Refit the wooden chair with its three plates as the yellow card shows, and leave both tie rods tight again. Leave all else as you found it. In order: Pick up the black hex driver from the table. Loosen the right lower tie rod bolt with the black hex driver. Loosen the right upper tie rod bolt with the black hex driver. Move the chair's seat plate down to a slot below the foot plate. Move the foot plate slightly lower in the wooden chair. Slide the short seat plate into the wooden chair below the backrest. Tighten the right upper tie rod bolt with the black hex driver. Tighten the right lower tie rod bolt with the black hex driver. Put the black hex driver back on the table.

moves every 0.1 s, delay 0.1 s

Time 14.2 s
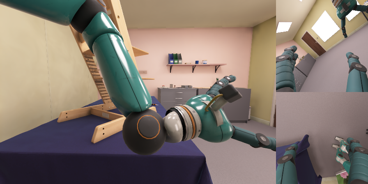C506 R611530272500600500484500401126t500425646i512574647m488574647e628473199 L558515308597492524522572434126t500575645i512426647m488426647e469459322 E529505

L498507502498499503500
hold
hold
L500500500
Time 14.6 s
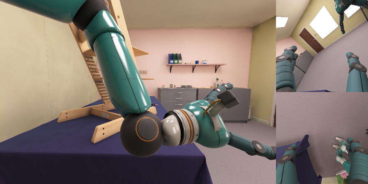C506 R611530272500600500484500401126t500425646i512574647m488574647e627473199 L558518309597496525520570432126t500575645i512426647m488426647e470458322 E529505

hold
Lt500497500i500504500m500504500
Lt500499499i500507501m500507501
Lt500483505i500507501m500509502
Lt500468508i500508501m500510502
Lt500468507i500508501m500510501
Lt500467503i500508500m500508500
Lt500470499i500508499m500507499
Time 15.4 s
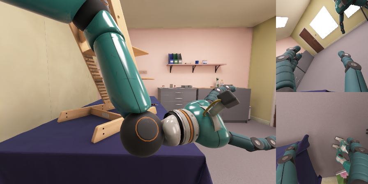C506 R611530272500600500484500401126t500425646i512574647m488574647e627474199 L558518309597496525520571432094t500549652i512436648m488438649e470458322 E529505

Lt500475498i500507499m500507499
Lt500482496i500508499m500508499
Lt500486495m500507499
Lt500489494m500505499
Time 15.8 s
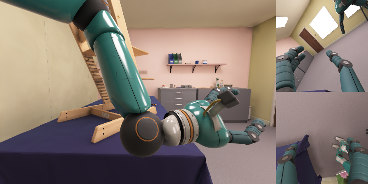C506 R611530272500600500484500401126t500425646i512574647m488574647e627474199 L558518309597496525520571432055t500518651i512446647m488447648e470458322 E529505

Lt500491494
hold
hold
B500499501
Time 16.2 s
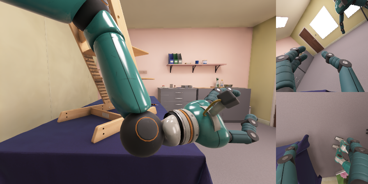C506 R611530272500600500484500401126t500425646i512574647m488574647e627474199 L558518309597496525520571432039t500506644i512449647m488452647e470458322 E529505

B501497502
B503494503
B504491504
B505488505
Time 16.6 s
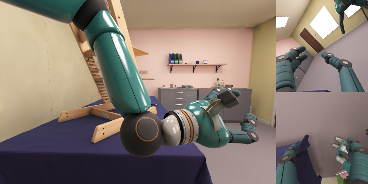C506 R611530272500600500484500401126t500425646i512574647m488574647e628474199 L558518309597496525520571432038t500505644i512449647m488452647e471458322 E529505

B507486507
B508483508
B509481510
B510479511
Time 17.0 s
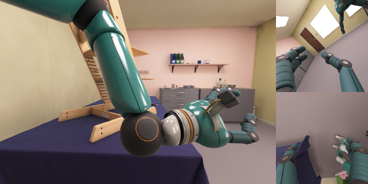C506 R611530272500600500484500401126t500425646i512574647m488574647e628473199 L558518309597496525520571432038t500505644i512449647m488452647e471458322 E529505

B511476512
L500500500 B511474513
B512472514
B514471514
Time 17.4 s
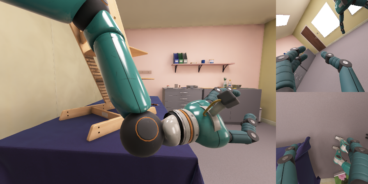C506 R611530272500600500484500401126t500425646i512574647m488574647e628473199 L558518309597496525520571432038t500505644i512449647m488452647e470458322 E529505

B515469515
B515467517
B516465518
B517464518
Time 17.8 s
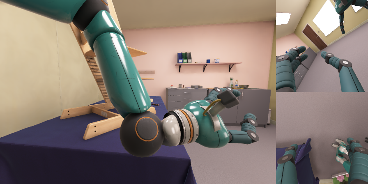C506 R611530272500600500484500401126t500425646i512574647m488574647e628473199 L558518309597496525520570432038t500505644i512449647m488452647e470458322 E529505

B517464518
B517463518
B518462519
B518461519
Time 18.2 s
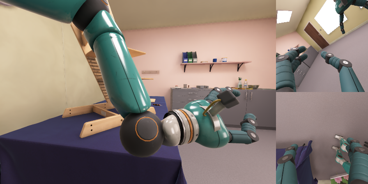C506 R611530272500600500484500401126t500425646i512574647m488574647e628474199 L558518309597496525520570432038t500506644i512449647m488452647e470458322 E529505

B518461520
B518461520
B518461520
B518461519
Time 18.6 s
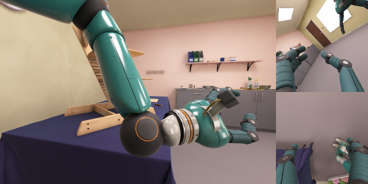C506 R611530272500600500484500401126t500425646i512574647m488574647e627474199 L558518309597496525520571432038t500506644i512449647m488452647e470458322 E529505

B518462519
B518462519
B517463519
B517464518
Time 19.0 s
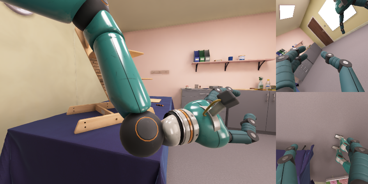C506 R611530272500600500484500401126t500425646i512574647m488574647e628474199 L558518309597496525520571432038t500506644i512449647m488452647e470458322 E529505

B516465517
B516466517
B515468516
B514470515
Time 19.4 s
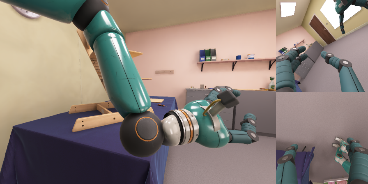C506 R611530272500600500484500401126t500425646i512574647m488574647e627474199 L558518309597496525520571432038t500506644i512449647m488452647e470458322 E529505

B513471514
B512473513
B511475512
B510478511
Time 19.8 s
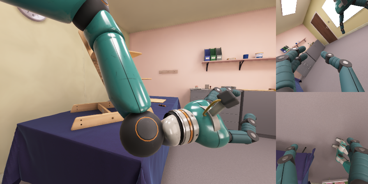C506 R611530272500600500484500401126t500425646i512574647m488574647e627474199 L558518309597496525520571432038t500506644i512449647m488452647e470458322 E529505

B509480510
B508482509
B507485508
B506488507
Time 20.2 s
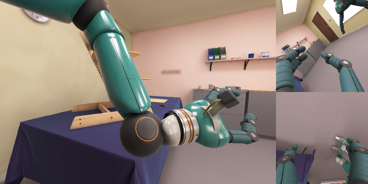C506 R611530272500600500484500401126t500425646i512574647m488574647e627473199 L558518309597496525520571432038t500506644i512449647m488452647e470458322 E529505

B505490505
B503492503
B502495502
hold
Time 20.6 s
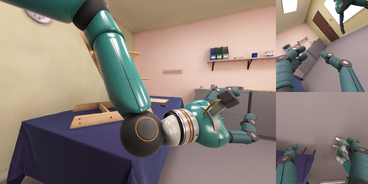C506 R611530272500600500484500401126t500425646i512574647m488574647e627473199 L558518309597496525520570432038t500506644i512449647m488452647e470458322 E529505

B501499502
B502496503
B505493506
B507489508
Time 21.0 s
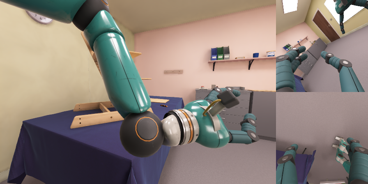C506 R611530272500600500484500401126t500425646i512574647m488574647e628474199 L558518309597496525520570432038t500506644i512449647m488452647e471458322 E529505

B509486511
B511483513
B512481516
B514479518
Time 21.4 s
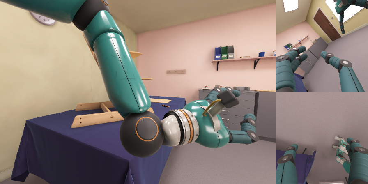C506 R611530272500600500484500401126t500425646i512574647m488574647e628474199 L558518309597496525520571432038t500506644i512449647m488452647e471458322 E529505

B516476520
B518473521
B519471523
B520470525
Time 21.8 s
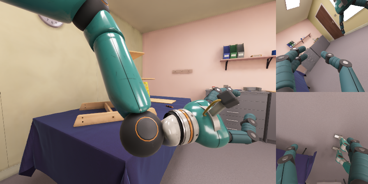C506 R611530272500600500484500401126t500425646i512574647m488574647e628474199 L558518309597496525520571432038t500506644i512449647m488452647e471458322 E529505

B521468527
B522466528
B524465529
B525464530
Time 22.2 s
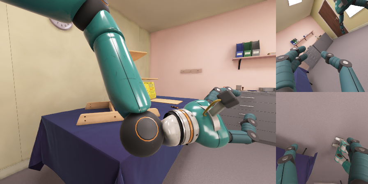C506 R611530272500600500484500401126t500425646i512574647m488574647e628474199 L558518309597496525520571432038t500506644i512449647m488452647e471458322 E529505

B525463531
B525462531
B525461531
B526462531
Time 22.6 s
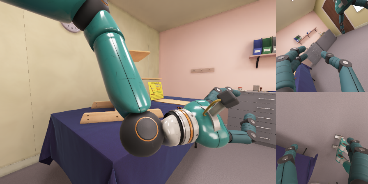C506 R611530272500600500484500401126t500425646i512574647m488574647e628474199 L558518309597496525520571432038t500506644i512449647m488452647e470458322 E529505

B526462532
B525462532
B524463530
B524464529
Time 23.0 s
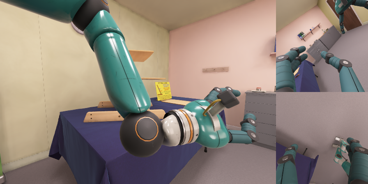C506 R611530272500600500484500401126t500425646i512574647m488574647e627473199 L558518309597496525520570432038t500506644i512449647m488452647e470458322 E529505

B524465529
B523466528
B522468527
B520470525
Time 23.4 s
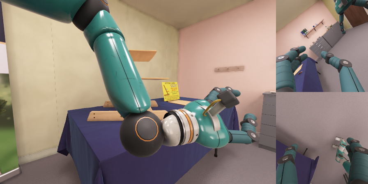C506 R611530272500600500484500401126t500425646i512574647m488574647e627473199 L558518309597496525520571432038t500506644i512449647m488452647e470458322 E529505

B519471523
B517473521
B515476520
B514479518
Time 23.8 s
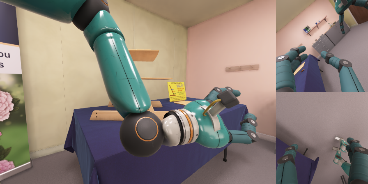C506 R611530272500600500484500401126t500425646i512574647m488574647e627474199 L558518309597496525520571432038t500506644i512449647m488452647e470458322 E529505

B513481516
B511484513
B508487510
B506490508
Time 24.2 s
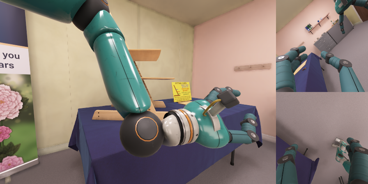C506 R611530272500600500484500401126t500425646i512574647m488574647e627473199 L558518309597496525520571432038t500506644i512449647m488452647e470458322 E529505

B504493506
B503496504
hold
B501498501
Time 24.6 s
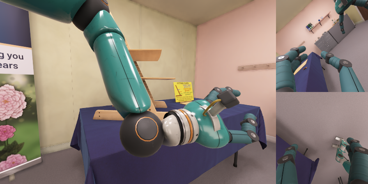C506 R611530272500600500484500401126t500425646i512574647m488574647e627474199 L558518309597496525520571432038t500506644i512449647m488452647e470458322 E529505

B501496503
B502493505
B504491507
B505489510
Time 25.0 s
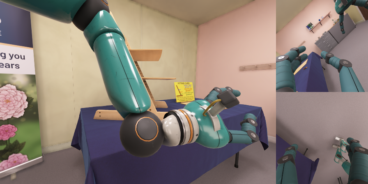C506 R611530272500600500484500401126t500425646i512574647m488574647e628474199 L558518309597496525520571432038t500506644i512449647m488452647e471458322 E529505

B506487512
B507485513
B508482515
B509480517
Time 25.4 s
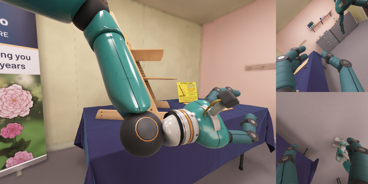C506 R611530272500600500484500401126t500425646i512574647m488574647e628474199 L558518309597496525520571432038t500506644i512449647m488452647e471458322 E529505

B510478518
B511477519
B512475522
B512473524
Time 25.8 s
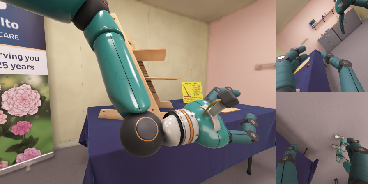C506 R611530272500600500484500401126t500425646i512574647m488574647e628474199 L558518309597496525520571432038t500506644i512449647m488452647e470458322 E529505

B513471525
B514470525
B515469527
B515467528
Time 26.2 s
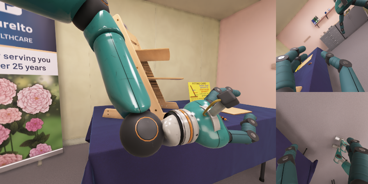C506 R611530272500600500484500401126t500425646i512574647m488574647e628474199 L558518309597496525520571432038t500506644i512449647m488452647e470458322 E529505

B516466529
B516465530
B517464531
B517463532
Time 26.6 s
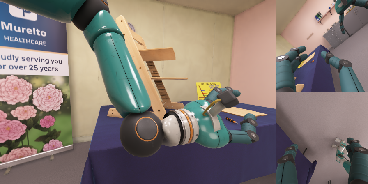C506 R611530272500600500484500401126t500425646i512574647m488574647e628474199 L558518309597496525520571432038t500506644i512449647m488452647e470458322 E529505

B518462533
B518461533
B518461533
B518461534
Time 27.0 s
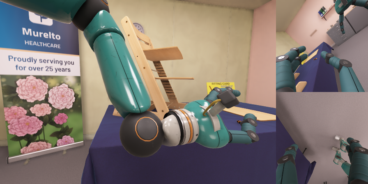C506 R611530272500600500484500401126t500425646i512574647m488574647e628474199 L558518309597496525520571432038t500506644i512449647m488452647e470458322 E529505

B519461534
B519461534
B518461533
B518461533
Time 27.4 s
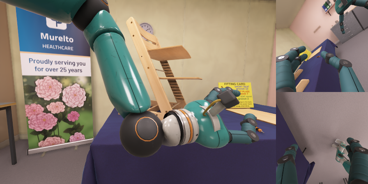C506 R611530272500600500484500401126t500425646i512574647m488574647e628474199 L558518309597496525520571432038t500506644i512449647m488452647e470458322 E529505

B518461533
B518461533
B518462533
B517463532
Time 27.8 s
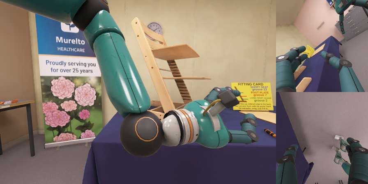C506 R611530272500600500484500401126t500425646i512574647m488574647e627474199 L558518309597496525520571432038t500506644i512449647m488452647e470458322 E529505

B517464531
B516465530
B516467529
B515468528
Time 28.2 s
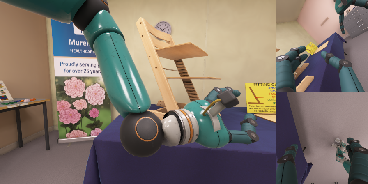C506 R611530272500600500484500401126t500425646i512574647m488574647e627474199 L558518309597496525520571432038t500506644i512449647m488452647e470458322 E529505

B515469527
B514470525
B513471524
B512473523
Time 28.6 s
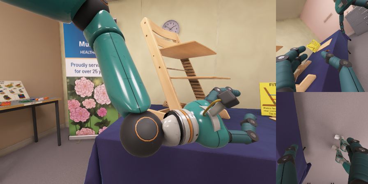C506 R611530272500600500484500401126t500425646i512574647m488574647e627474199 L558518309597496525520571432038t500506644i512449647m488452647e470458322 E529505

B511475521
B510477519
B509479518
B509481517
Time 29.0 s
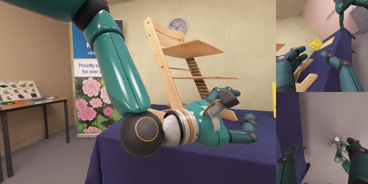C506 R611530272500600500484500401126t500425646i512574647m488574647e627473199 L558518309597496525520571432038t500506644i512449647m488452647e470458322 E529505

B508483515
B507485512
B506488510
B504490509
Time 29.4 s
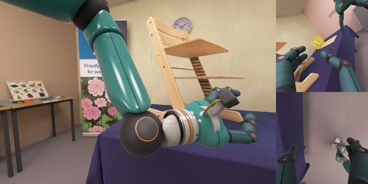C506 R611530272500600500484500401126t500425646i512574647m488574647e627474199 L558518309597496525520571432038t500506644i512449647m488452647e470458322 E529505

B503492507
B503494505
B502496503
hold
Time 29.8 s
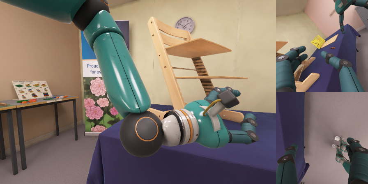C506 R611530272500600500484500401126t500425646i512574647m488574647e627474199 L558518309597496525520571432038t500506644i512449647m488452647e470458322 E529505

B500499501
B499498502
B499495504
B499493505
